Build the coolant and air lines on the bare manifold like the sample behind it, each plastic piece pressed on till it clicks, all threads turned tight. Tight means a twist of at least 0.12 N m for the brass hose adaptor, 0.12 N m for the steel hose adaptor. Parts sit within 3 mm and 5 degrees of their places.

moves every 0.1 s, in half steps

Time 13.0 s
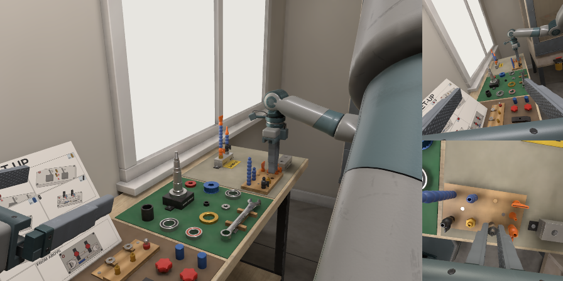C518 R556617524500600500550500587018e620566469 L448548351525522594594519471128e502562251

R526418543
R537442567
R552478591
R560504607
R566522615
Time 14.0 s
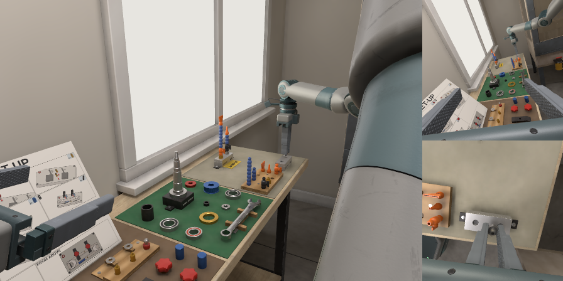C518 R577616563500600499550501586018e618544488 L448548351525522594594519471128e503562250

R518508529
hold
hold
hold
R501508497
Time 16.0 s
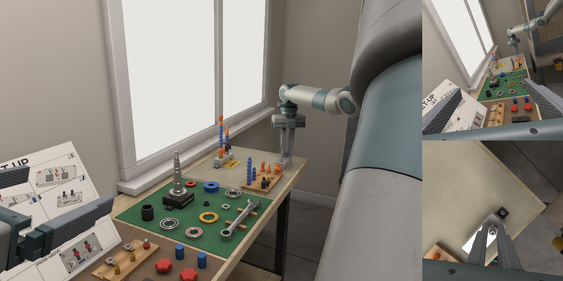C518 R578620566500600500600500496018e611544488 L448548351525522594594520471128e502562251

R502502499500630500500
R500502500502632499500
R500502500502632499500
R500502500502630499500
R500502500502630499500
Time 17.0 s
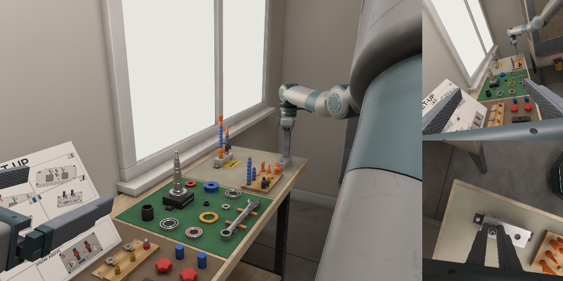C518 R578620565501600500461500408018e602545485 L448548351525522594594520471128e502562251

R500502500500546500511
hold
hold
hold
R504496498503492501500
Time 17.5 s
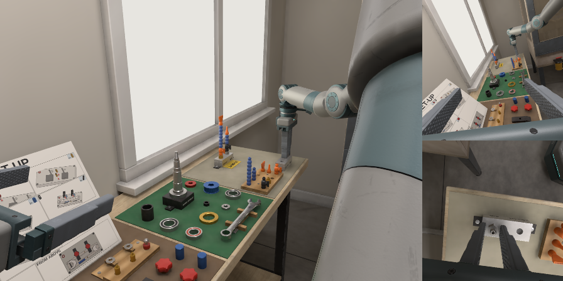C518 R578620566501600499450500413029e601545485 L448548351525522594594519471128e503562250

R504498498501454502500
R504498498500412500500
R502498499500382500500
R502498499500372500500
R502498499498368501500
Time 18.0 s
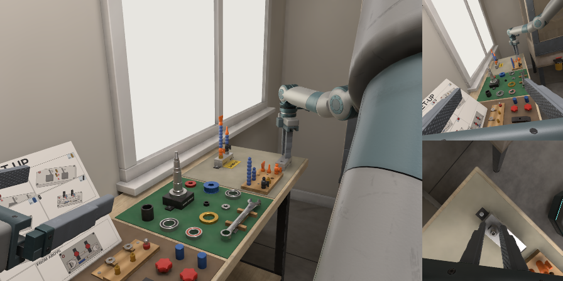C518 R578620566501600500519500402029e604545485 L448548351525522594594519471128e503562250

R502498499498368501500
R504498498498368501500
R503498497498368501500
R501498497498368501500
R502498499498368501500
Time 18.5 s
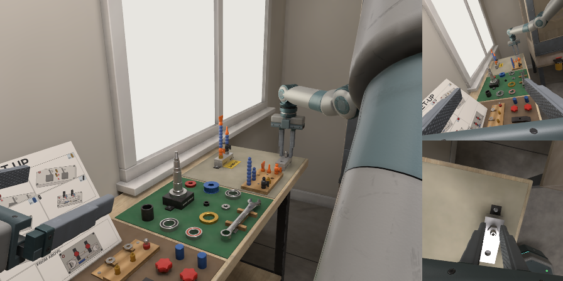C518 R578620566501600500593499464029e608544487 L448548351525522594594519471128e503562250

R502498499498368501500
R503498497498368501500
R503496497501368502500
R503498497501366502500
R501498497498366501500
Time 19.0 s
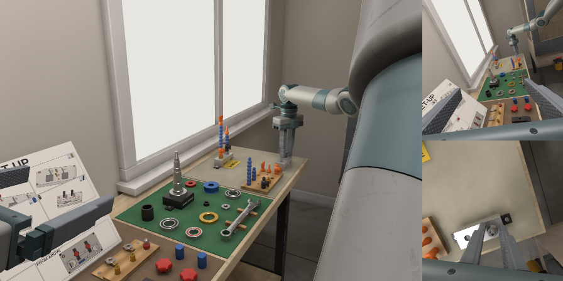C518 R578620566501600500580499559029e612543488 L448548351525522594594520471128e503562250

R502498499498368501500
R502498499498368501500
R501498497500368500500
R502496499500368500500
R502496499500368500500
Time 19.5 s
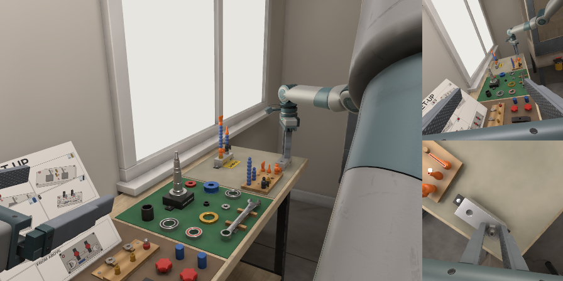C518 R578620566501600500493500600029e615541490 L448548351525522594594519471128e503562250

R502498499498368501500
R501498497498368501500
R502498499499368503500
R503498497499366503500
R503498497501366502500
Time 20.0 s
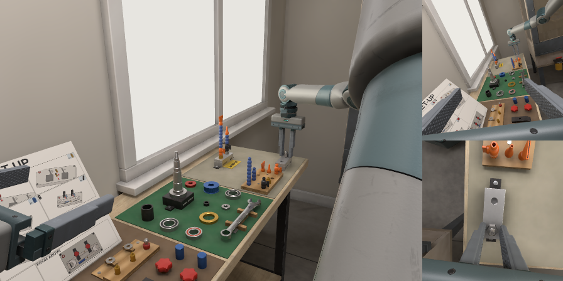C518 R578620566500600499412501547029e617539492 L448548351525522594594519471128e503562250

R501498497500374500500
R502498499500412500500
hold
hold
hold
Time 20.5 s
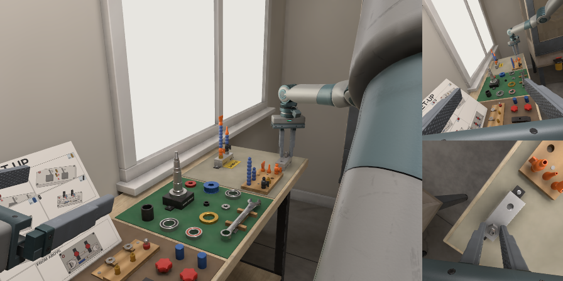C518 R578620566501600500400501500029e618538492 L448548351525522594594519471128e503562250

hold
R503498497500500500471
hold
hold
hold
R501498497500508500500
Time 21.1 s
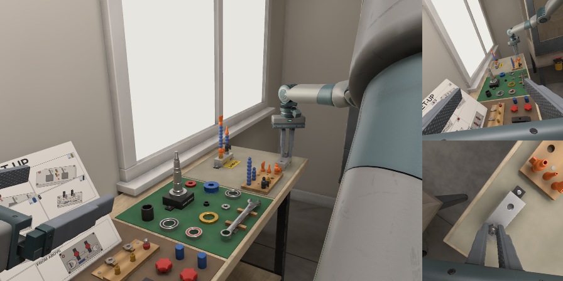C518 R578620566501600500400501500018e618538492 L448548351525522594594519471128e503562250

R501498497500544500500
R501498497500586500500
R501498497500618500500
R501498497500630500500
R501498497502632499500
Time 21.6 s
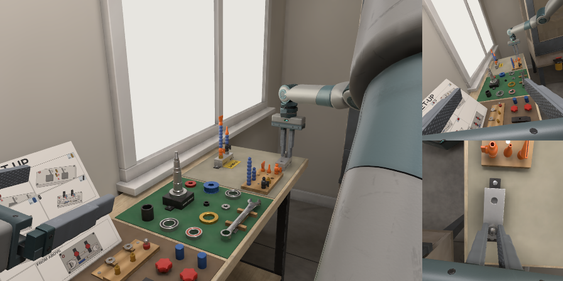C518 R578620566501600499425501566018e617539492 L448547351525522594594520471128e503562250

R499498498502632499500
R499498498502632499500
R499498498502634499500
R500498500502634499500
R498498501502634499500
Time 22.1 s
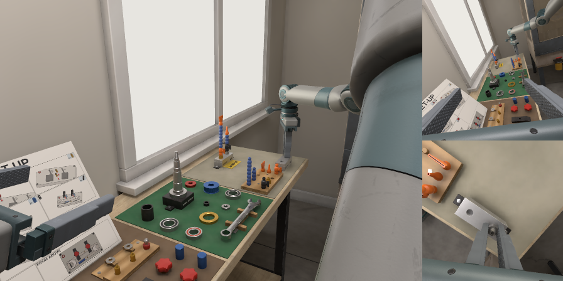C518 R578621565501600499516501599018e615541490 L448547351525522594594520471128e502562251

R498498501502632499500
R498498501502632499500
R499498503503632501500
R499498503502634499500
R499498503502634499500
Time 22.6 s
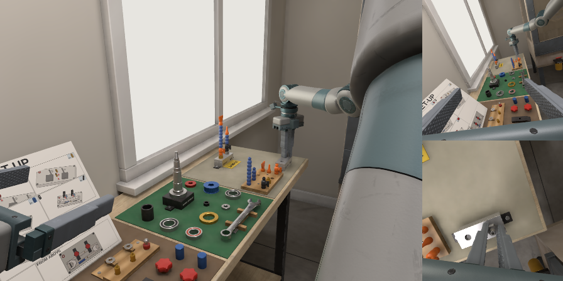C518 R578621565500600499592500540018e611543488 L448548351525522594594520471128e502562250

R499498503504634498500
R500498504504632498500
R502498504504632498500
R502498504502632499500
R502498504502634499500e486500498
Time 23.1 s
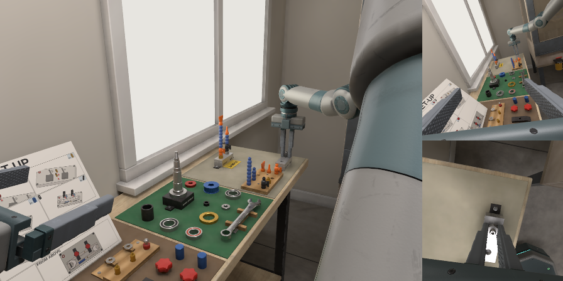C518 R578621565500600499583499444018e608544487 L448548351525522594594519471128e502562250

R502498504504634498500
R503498503502632499500
R503498503501632497500
R503498503501632497500
R503498501501634497500
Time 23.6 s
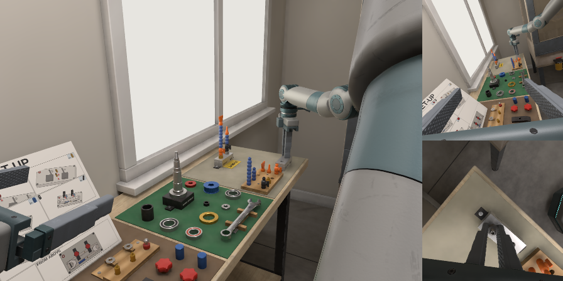C518 R578621565500600499497499400018e604545486 L448548351525522594594519471128e502562250

R504498500501626497500
R504498500501588497500
R504498500501546497511
hold
hold
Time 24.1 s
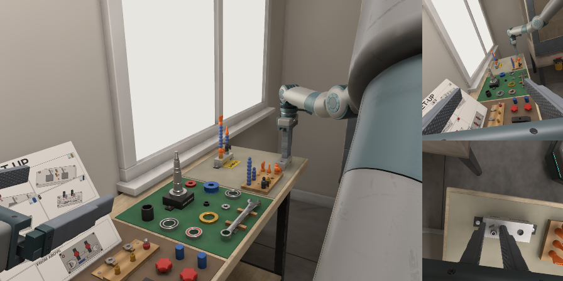C518 R578621566501600500449500414029e602545485 L448548351525522594594519471128e502562250

R501498497
R501498497500492500500
R501498497500454500500
R501498497500412500500
R504498498500382500500
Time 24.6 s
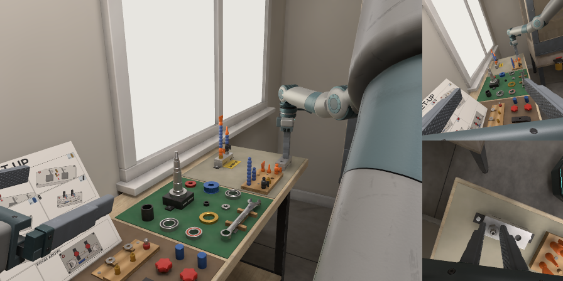C518 R578621566501600500480500402029e603545485 L448548351525522594594519471128e502562250

R504498498498370501500
R502498499498368501500
R501498497498368501500
R502498499498368501500
R501498497498368501500
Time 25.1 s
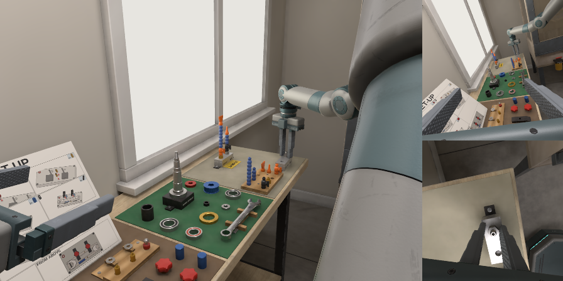C518 R578621566501600500571499430029e607545486 L448548351525522594594519471128e502562250

R501498497498368501500
R504498498498368501500
R504498498498368501500
R503498497498368501500
R503498497498368501500
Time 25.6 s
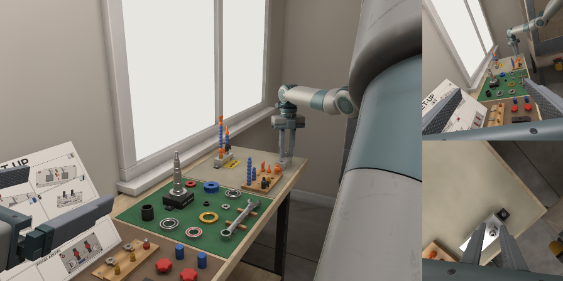C518 R578621566501600500597499523029e610543488 L448548351525522594594519471128e502562250

R501498497499366503500
R502498499501366502500
R502498499501368502500
R502498499500368500500
R501498497500368500500
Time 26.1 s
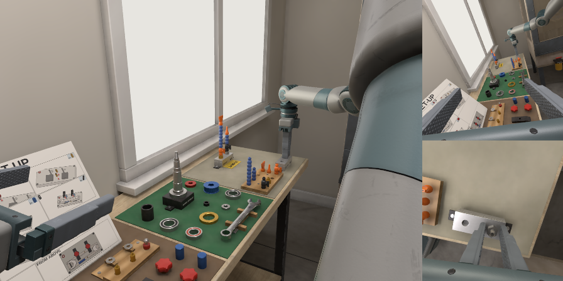C518 R578621566501600500533500595029e614542489 L448547351525522594594520471128e502562250

R502496499500368500500
R504498498498368501500
R501498497498368501500
R501498497498366501500
R502496499500366500500
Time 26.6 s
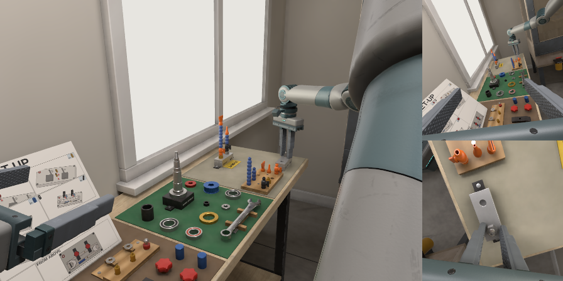C518 R578621566501600500437501578029e616540491 L448548351525522594594519471128e502562250

R502496499500368500500
R501498497500368500500
R501498497498376501500
R504498498499412503500
hold
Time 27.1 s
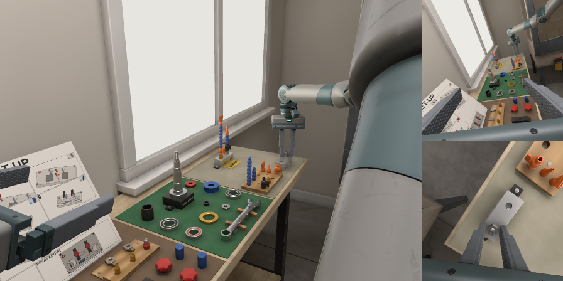C518 R578621566501600500400501503029e618538492 L448548351525522594594519471128e502562250

R501498497500486500500
R501498497500496500500
hold
hold
R501498497500502500471
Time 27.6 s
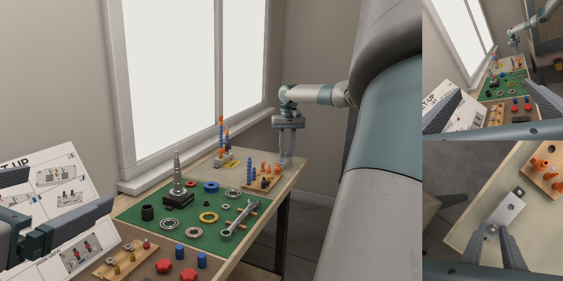C518 R578621566501600500400501500027e618538492 L448548351525522594594519471128e502562250

hold
hold
hold
R501498497500506500500
R501498497500544500500
R501498497500586500500
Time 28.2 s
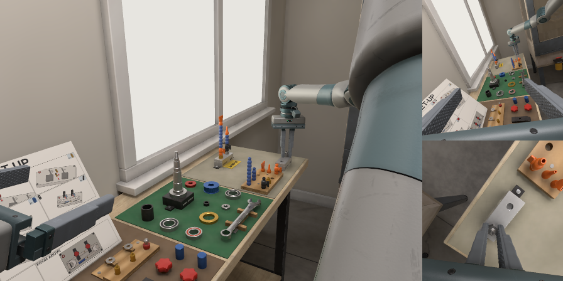C518 R578621566501600500400501508018e618538492 L448548351525522594594520471128e502562250

R501498497502618499500
R501498497502630499500
R501498497502632499500
R499498498502632499500
R499498498502632499500
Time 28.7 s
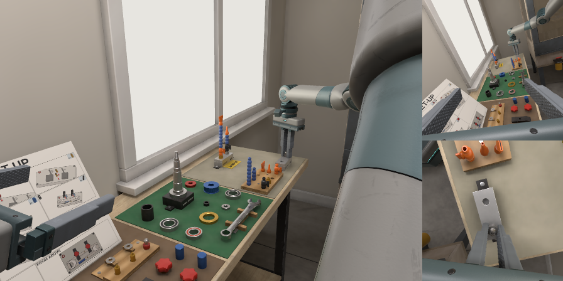C518 R578621566501600499448501585018e616540491 L448547351525522594594520471128e502562250

R499498498502634499500
R500498500502634499500
R498498501502634499500
R498498501502632499500
R498498501502632499500
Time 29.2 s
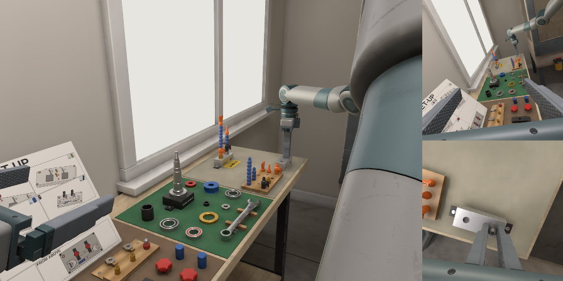C518 R578621565501600499544500590018e613542489 L448547351525522594594520471128e502562250

R499498503502632499500
R499498503502632499500
R499498503502634499500
R499498503502634499500
R502498504504634498500
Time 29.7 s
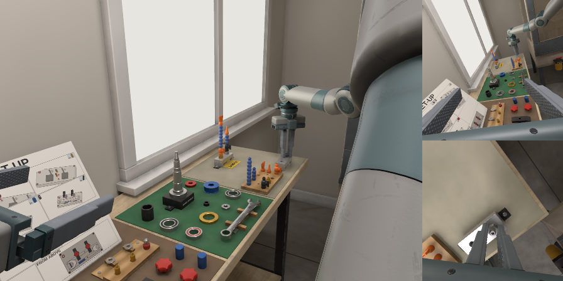C518 R578621565500600499599500511018e610543488 L448548351525522594594520471128e502562250

R502498504504632498500
R502498504504632498500e486500498
R502498504502632499500
R502498504502634499500
R503498503502634499500
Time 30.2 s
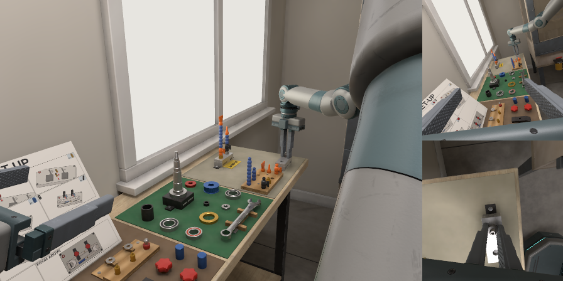C518 R578621565500600499562499422018e607544486 L448548351525522594594520471128e502562250

R503498503501634497500
R503498503501632497500
R503498501501632497500
R503498501501626497500
R504498500501588497500
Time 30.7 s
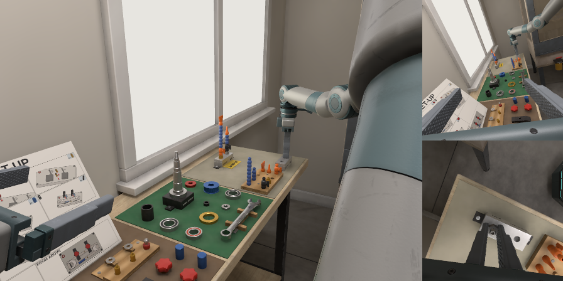C518 R578621566500600499468499405018e603545485 L448548351525522594594519471128e503562250

R504498500501546497511
hold
hold
hold
R501498497500492500500
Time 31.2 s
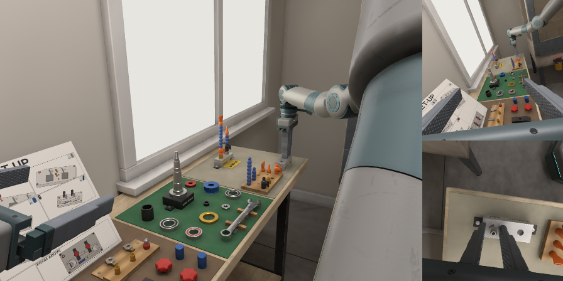C518 R578621566501600500449500414029e602545485 L448548351525522594594519471128e503562250

R501498497500454500500
R501498497500412500500
R504498498500382500500
R504498498498372501500
R502498499498368501500
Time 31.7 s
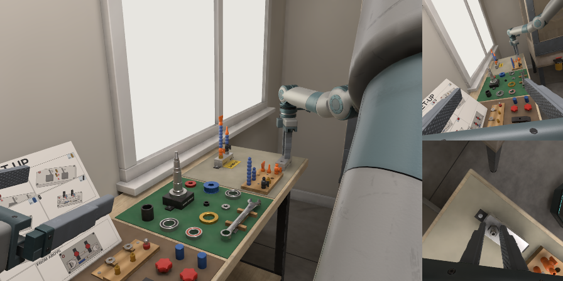C518 R578621566501600500509500400029e604545485 L448548351525522594594519471128e503562250

R501498497498368501500
R501498497498368501500
R503498497498368501500
R504498498498366501500
R504498498498366501500
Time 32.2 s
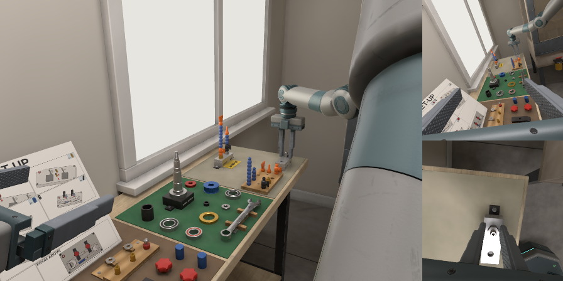C518 R578621566501600500589499454029e608544487 L448548351525522594594519471128e503562250

R501498497498368501500
R501498497499368503500
R502498499499368503500
R504498498500368500500
R501498497500368500500
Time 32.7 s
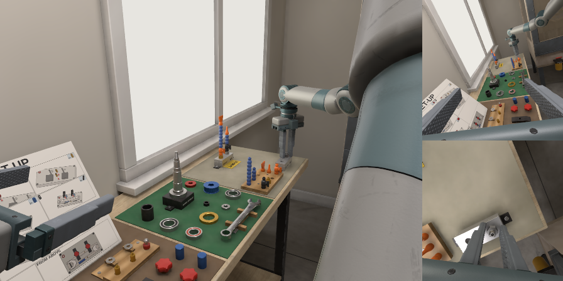C518 R578621566500600500586500551029e612543489 L448548351525522594594519471128e503562250

R503498497500368500500
R502498499498366501500
R502498499498366501500
R502498499500368500500
R501498497501368502500
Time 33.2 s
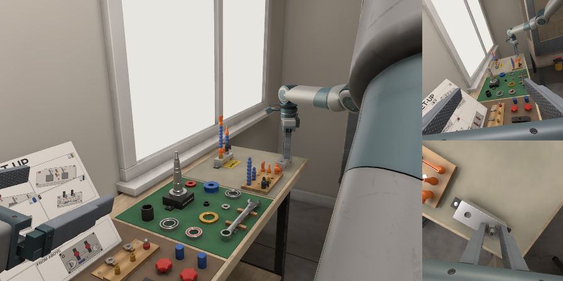C518 R578621566501600500503500600029e614541490 L448548351525522594594520471128e503562250

R501498497500368500500
R501498497498368501500
R501498497498368501500
R502498499498368501500
R502498499500366500500
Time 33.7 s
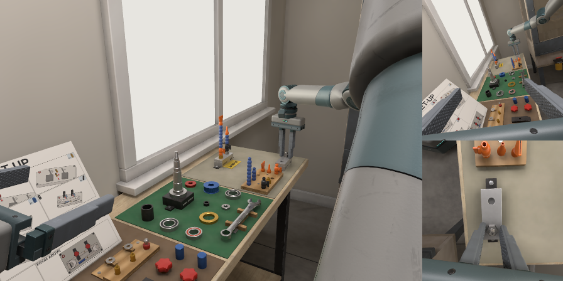C518 R578621566501600500417501556029e616539492 L448548351525522594594519471128e503562250

R502498499500374500500
R503498497500412500500
R503498497498454501500
hold
hold
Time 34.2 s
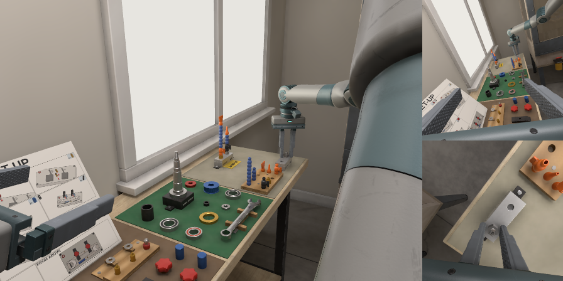C518 R578621566501600500400501500029e617537492 L448547351525522594594520471128e503562250

hold
R501498497501502502471
hold
hold
R502498499500500500500
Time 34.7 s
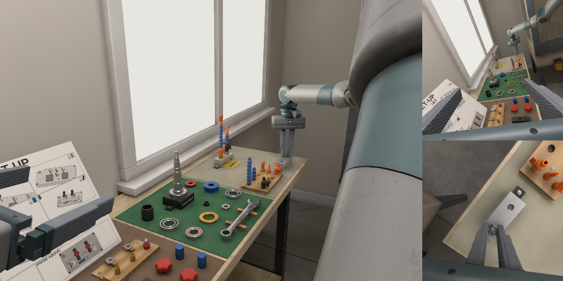C518 R578621566500600500400500500018e618538492 L448548351525522594594519471128e503562250

R502498499500508500500
R502498499502546499500
R502498499502590499500
R502498499502620499500
R501498497502632499500
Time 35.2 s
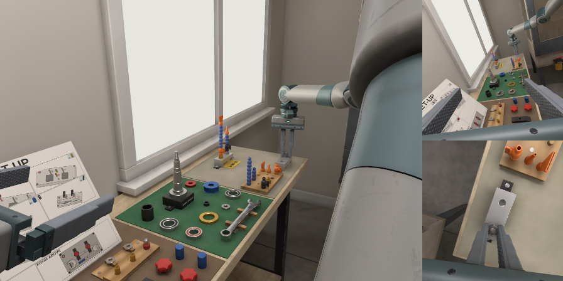C518 R578621566500600500409501542018e617539492 L448548351525522594594520471128e503562250

R502498499502636499500
R500498500502636499500
R500498500502636499500
R500498500500638500500
R500498500500638500500
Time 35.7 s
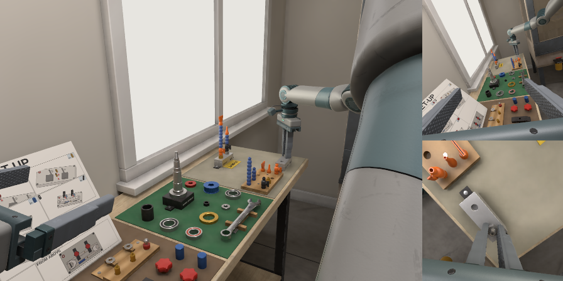C518 R578621565500600500489500599018e615541490 L448547351525522594594520471128e502562250

R500498500500638500500
R500498500500636500500
R500498500500636500500
R501498502500636500500
R501498502502638499500
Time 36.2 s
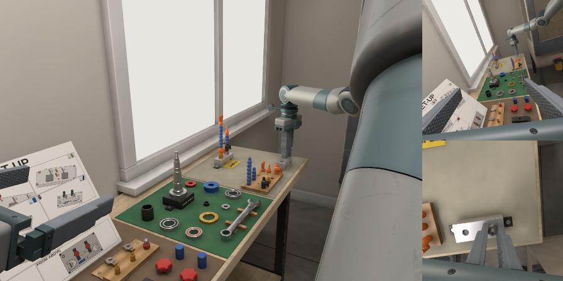C518 R578621565500600500580500560018e612543488 L448548351525522594594520471128e502562250

R501498502502638499500
R501498502502638499500e483498501
R501498502502636499500
R501498502502636499500
R501498502500636500500
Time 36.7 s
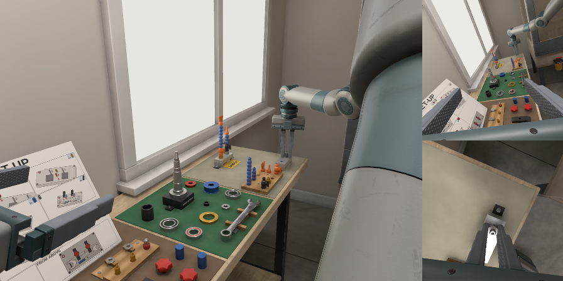C518 R578621565500600500593500462018e610544487 L448548351525522594594520471128e502562251

R501498502499638498500
R503500501500638500500
R503500501500638500500
R503500501499636498500
R503500501499632498500
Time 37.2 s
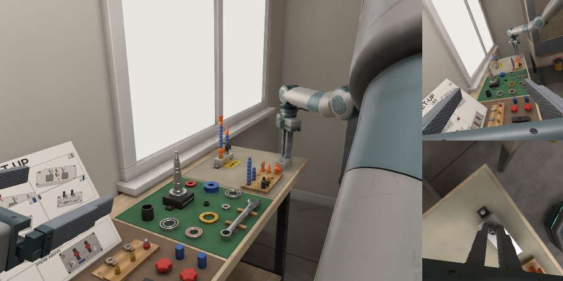C518 R578621565500600500515500401018e605545485 L448548351525522594594519471128e503562250

R503500501500614500500
R503500501499590498500
R503500501499564498500
R503500501499546498500
R502500499500530500500
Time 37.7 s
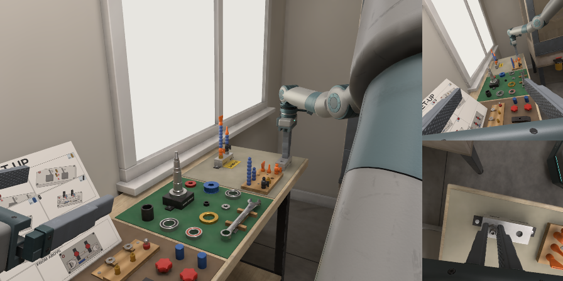C518 R578621566500600500453500412018e602545485 L448548351525522594594519471128e503562251

hold
hold
hold
R504500498499504498512
hold
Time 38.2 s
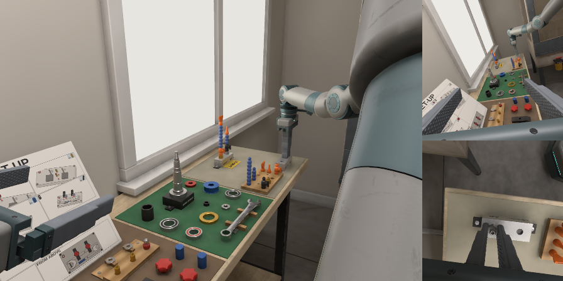C518 R578621566500600500448500415027e602545485 L448548351525522594594520471128e503562251

hold
hold
hold
hold
R502480499500498500500
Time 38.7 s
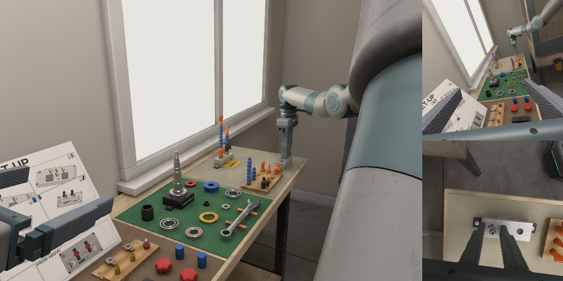C518 R578621566501600499446500416030e602545485 L448548351525522594594519471128e503562250

R500460496500494500500
R493440484501474502500
R485436467501448502500
R475444450500420500500
R469456437500398500500e522540475
